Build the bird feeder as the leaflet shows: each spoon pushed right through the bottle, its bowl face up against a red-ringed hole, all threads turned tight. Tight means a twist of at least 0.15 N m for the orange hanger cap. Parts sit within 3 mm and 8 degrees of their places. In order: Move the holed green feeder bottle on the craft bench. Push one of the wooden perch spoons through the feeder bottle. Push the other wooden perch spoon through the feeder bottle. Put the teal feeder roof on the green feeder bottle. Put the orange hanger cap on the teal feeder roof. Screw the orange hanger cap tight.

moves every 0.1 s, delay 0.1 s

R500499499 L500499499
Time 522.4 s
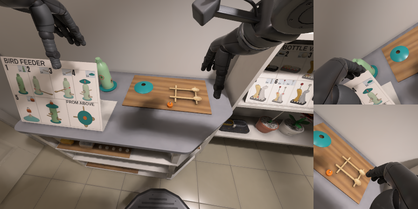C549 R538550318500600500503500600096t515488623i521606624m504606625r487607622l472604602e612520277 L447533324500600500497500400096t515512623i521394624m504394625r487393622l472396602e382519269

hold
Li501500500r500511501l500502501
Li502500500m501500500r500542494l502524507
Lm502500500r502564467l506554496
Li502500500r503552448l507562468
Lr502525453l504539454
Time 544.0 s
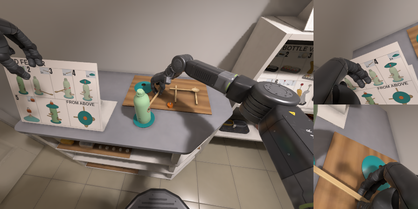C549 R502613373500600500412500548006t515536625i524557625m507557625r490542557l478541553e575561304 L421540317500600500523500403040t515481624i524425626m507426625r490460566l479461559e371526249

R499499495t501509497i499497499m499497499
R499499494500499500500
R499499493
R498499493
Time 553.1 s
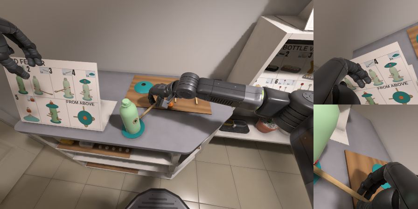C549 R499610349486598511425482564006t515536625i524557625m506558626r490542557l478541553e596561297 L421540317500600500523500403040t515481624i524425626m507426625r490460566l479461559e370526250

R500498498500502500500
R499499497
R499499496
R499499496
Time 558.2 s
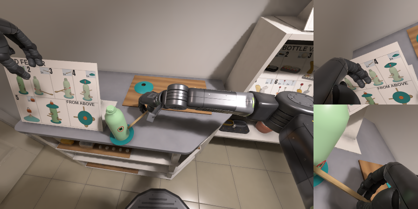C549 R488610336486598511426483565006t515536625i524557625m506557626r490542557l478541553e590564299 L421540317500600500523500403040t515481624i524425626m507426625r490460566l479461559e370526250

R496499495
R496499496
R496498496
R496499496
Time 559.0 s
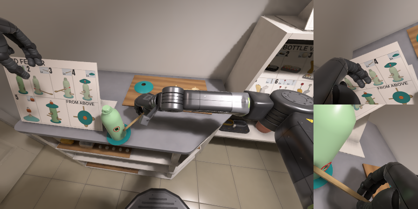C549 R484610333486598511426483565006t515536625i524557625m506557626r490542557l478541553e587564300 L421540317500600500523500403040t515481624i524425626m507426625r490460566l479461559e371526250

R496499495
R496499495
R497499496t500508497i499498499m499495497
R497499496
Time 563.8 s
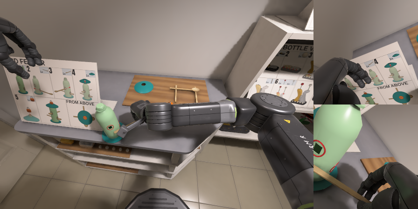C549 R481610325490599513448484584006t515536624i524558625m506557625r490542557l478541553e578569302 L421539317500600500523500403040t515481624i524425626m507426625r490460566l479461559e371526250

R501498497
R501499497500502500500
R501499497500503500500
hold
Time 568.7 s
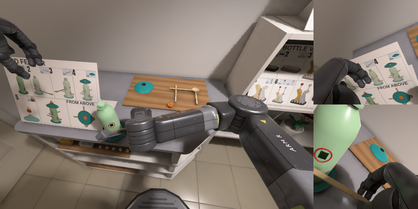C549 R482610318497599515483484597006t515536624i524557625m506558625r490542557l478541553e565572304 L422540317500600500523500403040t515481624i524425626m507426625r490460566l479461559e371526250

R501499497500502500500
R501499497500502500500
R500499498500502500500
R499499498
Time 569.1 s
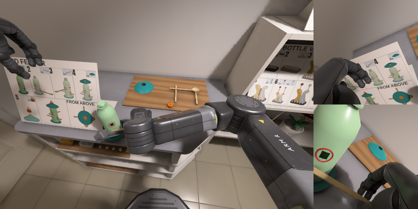C549 R482610317498599515486485598006t515536624i524557625m506558625r490542557l478541553e563572304 L422540317500600500523500403040t515481624i524425626m507426625r490460566l479461559e371526250

R498499499
R497499499
R497499499
R497498498
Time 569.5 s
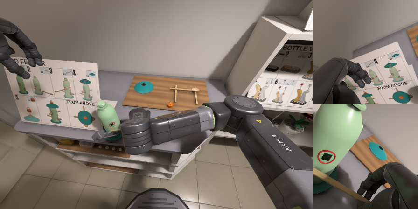C549 R480610317498599515487485598006t515536624i524557625m506558625r490542557l478541553e562572304 L422540317500600500523500403040t515481624i524425626m507426625r490460566l479461559e371526250

R497499499
R497499499
R498499499
R498499499
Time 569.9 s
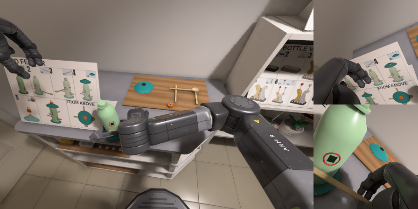C549 R479610316498599515487485598006t515536624i524557625m506557625r490542557l478541553e560573304 L422540317500600500523500403040t515481624i524425626m507426625r490460566l479461559e371526250

R497499499
R497499498
R497498498
R497499499
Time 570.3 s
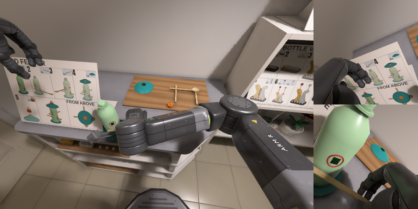C549 R477610316498599515487485598006t515536624i524557625m506557625r490542557l478541553e559573304 L422540317500600500523500403040t515481624i524425626m507426625r490460566l479461559e371526250

R497499499
R498499499
R498499499
R496499499
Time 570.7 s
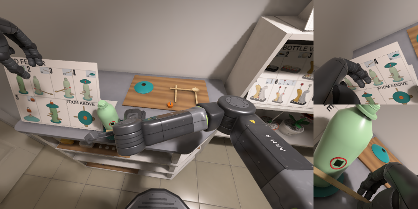C549 R476610316498599515487485598006t515536624i524557625m506557625r490542557l478541553e557573304 L422540317500600500523500403040t515481624i524425626m507426625r490460566l479461559e371526250

R495499498
R494498498
R495498499
R497499499
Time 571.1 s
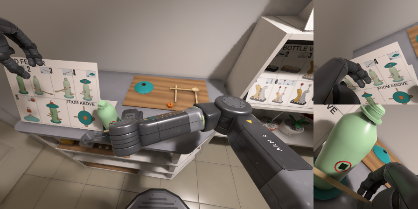C549 R474610316498599515487485598006t515536624i524557625m506558625r490542557l478541553e555573304 L422540317500600500523500403040t515481624i524425626m507426625r490460566l479461559e371526250

hold
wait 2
Rt501504499i500499500m500497499
Rt499500500i500499500m500499500
Rt500499500i500501500m500501500
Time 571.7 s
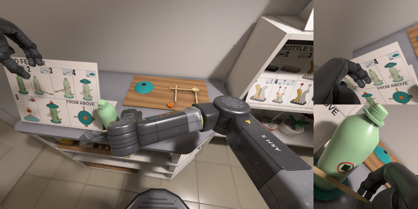C549 R473610316498599515487485598006t515536624i524557625m506558625r490542557l478541553e554573304 L422540317500600500523500403040t515481624i524425626m507426625r490460566l479461559e371525250

Rt500498500i500502500m500502500
Rt500498500i500503500m500503500
Rt500497500i500503500m500503500
Rt500497500i500503500m500504500r500500502l500500502
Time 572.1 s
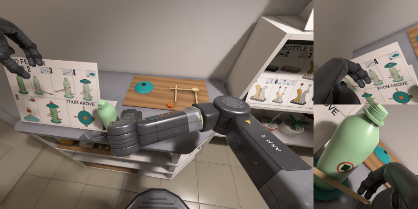C549 R473610316498599515487485598010t515534624i524559625m506560625r490542557l478541553e554573304 L422540317500600500523500403040t515481624i524425626m507426625r490460566l479461559e371525250

Ri500503500r500500503
Rr500499504l501497503
Ri499501500r500500504l501498503
R500495499r499500503l500500503
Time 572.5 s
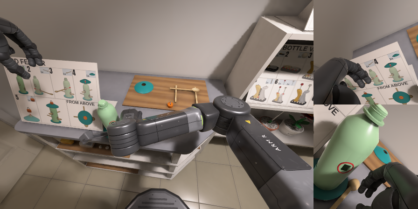C549 R473610316498599515487485598017t514531624i524563625m506563625r490542561l479539555e554573304 L422540317500600500523500403040t515481624i524425626m507426625r490460566l479461559e371526250

R501488499r500500502l500501503
R502485502500499500500r500500502l500500502
R505488506499496499500e508489503
R508494513498493499500r500499501l500500501e517490503
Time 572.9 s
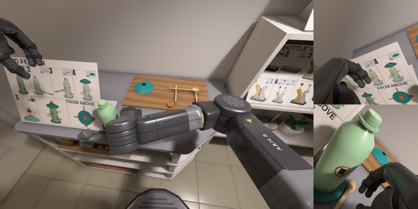C549 R473606316498599515486485598017t514531624i523563625m506564625r490542564l479540558e554571305 L422540317500600500523500403040t515481624i524425626m507426625r490460566l479461559e371526250

R512498520496489499500r500499501l500500501
R514502526495486499500
R516502529495483498500r500499501
R516502529495483498500
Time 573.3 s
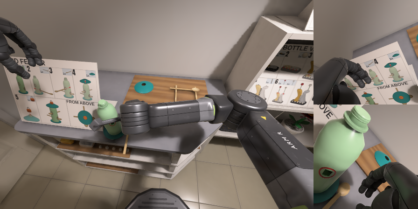C549 R477605324498600510472490595017t514531624i523563625m506564625r490541565l478539559e564568305 L422540317500600500523500403040t515481624i524425626m507426625r490460566l479461559e371525250

R516502528495484499500
R513503524496486499500
R510505518497489499500
R507508511498493499500
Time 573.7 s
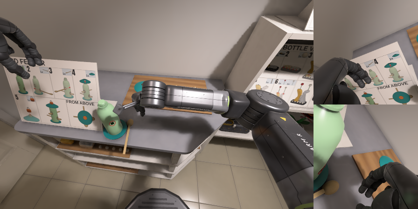C549 R483607335499600502451498587017t514531624i523563625m506564625r490540566l478539560e574567304 L421540317500600500523500403040t515481624i524425626m507426625r490460566l479461559e371526250

R503513504e503503498
R498512498
R492507493
R488502490
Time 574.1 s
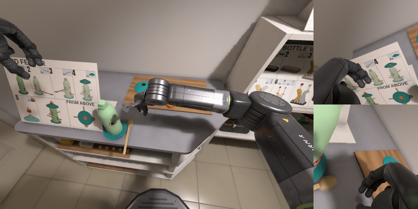C549 R484612338500600500445500584017t514531624i523563625m506564625r490540566l478539560e576568303 L421540317500600500523500403040t515481624i524425626m507426625r490460566l479461559e371526250

R486500489
R486499490
R487499491
R490499492
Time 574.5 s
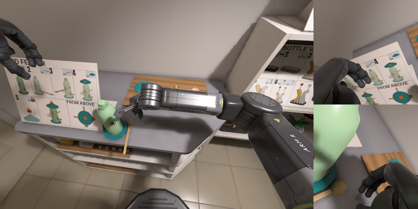C549 R478613334500600500445500584017t514531624i523563625m506564625r490540566l478539560e570570304 L421540317500600500523500403040t515481624i524425626m507426625r490460566l479461559e371526250

R492498493
R495498495
hold
R500499499
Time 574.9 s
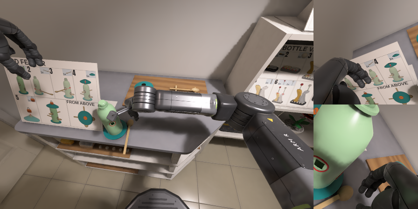C549 R475613332500600500446500584017t514531624i523563625m506564625r490540566l478539560e567570304 L422540317500600500523500403040t515481624i524425626m507426625r490460566l479461559e371526250

hold
hold
R511491505500500501500 L510504500500505500500
R522482512500500502500 L520510501500509500500
R530473518500499508500 L529515503500513500500
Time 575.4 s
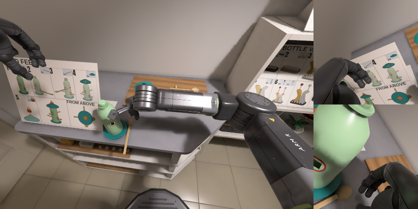C549 R478609334499600500446499584017t514531624i523563625m506564625r490540566l478539560e572568304 L425542317500600500517500401040t515481624i524425626m507425625r490460566l479461559e371526251

R531470518500498514500e543495491 L533517504500515500500
R531469517500498517500 L536519505500517500500e504497509
R529469515500498519500 L536519505500517500500e505496511
R528471514500499519500 L535519504500517500500e506496513
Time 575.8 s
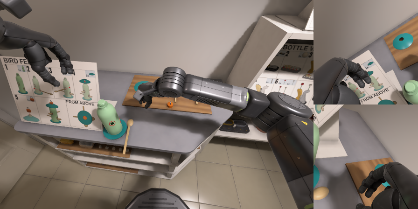C549 R488598340481598500445489583017t514531624i523563625m506564625r490540566l478539560e585567301 L437549319499600500497500400040t515481624i524425626m507425625r490460566l479461559e372524254

R529474513500499519500 L534522504500517499500e506500515
R529476511500498519500 L530527504500515499500e505501513
R529479508500498519500 L524531503501512500500e503504511
R528481506500498519500 L514529501501507500500e501508508
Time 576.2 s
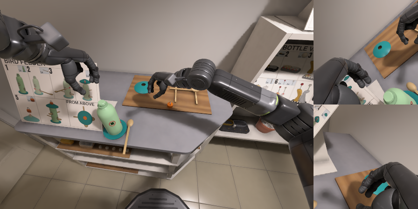C549 R498588346455589499448474581017t514531624i523563625m506564625r490540566l478539560e600569292 L450559321500600500475499403040t515481624i524425626m507425625r490460566l479461559e375524260

R528483504500498519500 L506524499
R528485503500498519500 L501513499
R529487501500498520500
R529488500500498520500 L500499499
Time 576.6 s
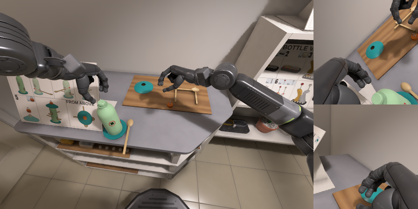C549 R509581348433574498454461580017t514531624i523563625m506564625r490540566l478539560e611574283 L452568322500600500471500404040t515481624i524425626m507425625r490460566l479461559e375526262

R529489500500498519500
R528489500500498519500
R528489499500498519500
R528489499500498519500
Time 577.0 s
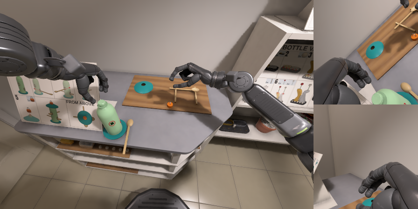C549 R520575348415553497465449579017t514531624i523563625m506564625r490540566l478539560e615583273 L452568322500600500471500404040t515481624i524425626m507425625r490460566l479461559e374527262

R527489499500498519500
R527490499500498520500
R527490499500498520500
R527490499500498519500
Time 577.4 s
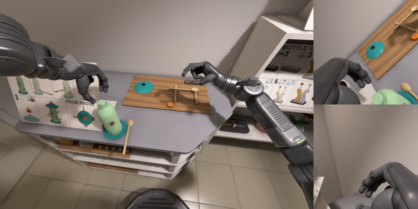C549 R531570348404528495478442578017t514531624i523563625m506564625r490540566l478539560e612595266 L452568322500600500471500404040t515481624i524425626m507425625r490460566l479461559e374527262

R526489499500498519500
R525490499500497519500e479523496
R523491499500498518500e476523498
R519492499500498514500e478518499
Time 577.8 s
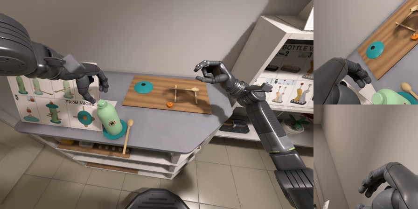C549 R543565348400499492494437578017t514531624i523563625m506564625r490540566l478539560e603607262 L452568322500600500471500404040t515481624i524425626m507425625r490460566l479461559e374527262

R514493499500499511500e484512500
R508495499e491506501
Re496503501
hold
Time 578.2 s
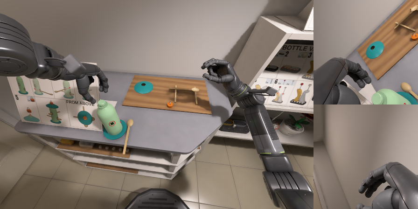C549 R547563348401489491500437578017t514531624i523563625m506564625r490540566l478539560e599611262 L452568322500600500471500404040t515481624i524425626m507425625r490460566l479461559e375527262

hold
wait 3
R499499498 L499499499
hold
hold
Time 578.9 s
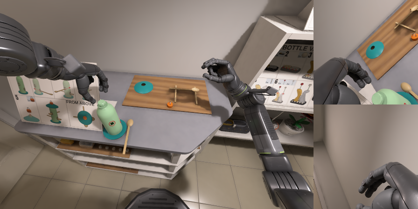C549 R547563348401489491500437578017t514531624i523563625m506564625r490540566l478539560e599611262 L452568322500600500471500404040t515481624i524425626m507425625r490460566l479461559e374527262

hold
L500507499
L500515500
L500517499
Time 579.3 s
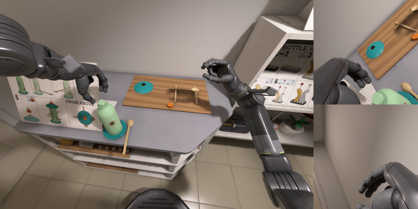C549 R547563348401489491500437578017t514531624i523563625m506564625r490540566l478539560e599611262 L452569322500600500471500404040t515481624i524425626m507425625r490460566l479461559e374527262

R500499499 L500514499
L500511499
L500510499
hold
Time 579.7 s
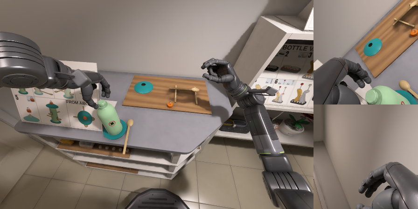C549 R547563348401489491500437578017t514531624i523563625m506564625r490540566l478539560e599611262 L452576322500600500471500404040t515481624i524425626m507425625r490460566l479461559e374530263

hold
L501499499
hold
Lt500497500i500505499m500503500
Lt500495500i500507499m500505500
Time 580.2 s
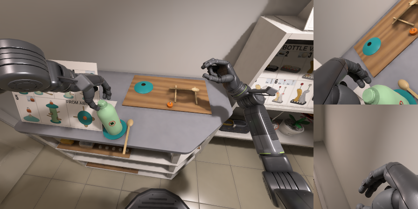C549 R547563348401489491500437578017t514531624i523563625m506564625r490540566l478539560e599611262 L452577322500600500471500404040t515481624i524425626m507426625r490460566l479461559e374530263

Lt500495500
Lt500496500i500504500m500505500
Lt500496500i500504500m500505500
Lt500496500i500504500m500505500
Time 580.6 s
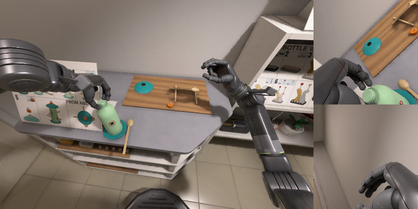C549 R547563348401489491500437578017t514531624i523563625m506564625r490540566l478539560e599611262 L452577322500600500471500404027t515475624i524433625m507432625r490460566l479461559e374530263

Lt500496500i500504500m500505500
Lt500498500i500504500m500505500
Lt499500500i500504501m499500500
Li500504500
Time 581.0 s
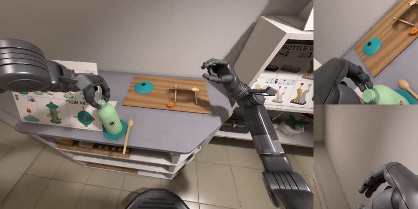C549 R547563348401489491500437578017t514531624i523563625m506564625r490540566l478539560e599611262 L452577322500600500471500404022t515474625i524438625m507435626r490460566l479461559e374530263

Li500505500m500499499
hold
Lt501493498i499503499m500503499
Lt501488497i499504498m500505498r500500497l500499498
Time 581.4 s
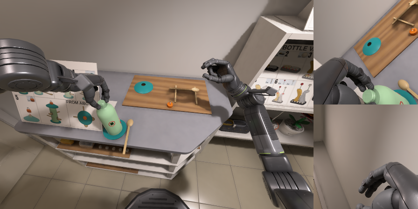C549 R547563348401489491500437578017t514531624i523563625m506564625r490540566l478539560e599611262 L452577322500600500471500404022t515475625i524441626m506434625r490460566l479461559e374530263

L500498499t501486497i499505498m500506499l501500497
L500494499i499507498m500504499r500500497
L501490499r500500497l501500497
L504487498t501490497i498508497r500500497
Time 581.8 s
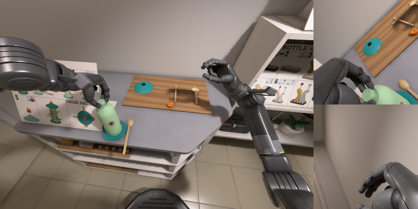C549 R547563348401489491500437578017t514531624i523563625m506564625r490540566l478539560e599611262 L452575322500600500471500404018t515471624i525439626m506437625r490460562l479461556e374530263

L507485498500499500500t501491497l500500498
L516483500500497500500t502490497m500505498r500500497l500500498e512481511
L524482504500494500500t502488497i498509497l500500498
L531487509500489500500t502486497m500506498r500499497l500499498
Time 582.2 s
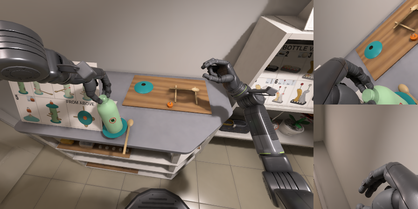C549 R547563348401489491500437578017t514531624i523563625m506564625r490540566l478539560e599611262 L456570322500600500474500403018t515472624i524440625m506437625r490460559l479461554e376526265

L534493513500484500500
L534497516500482500500l500499499
L533498516500481500500r499499499l500499499
L533498515501481500500e548478528
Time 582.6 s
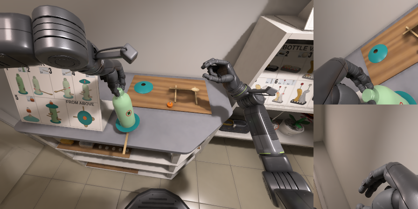C549 R547563348401489491500437578017t514531624i523563625m506564625r490540566l478539560e599611262 L470568328500600500496500400018t515471624i524440625m507437625r490459557l479460552e390515278

L533498515501482500500e550480524
L532498515501482500500m499506497r500498499l500499499
L530500515500483500500
L521508510500488500500
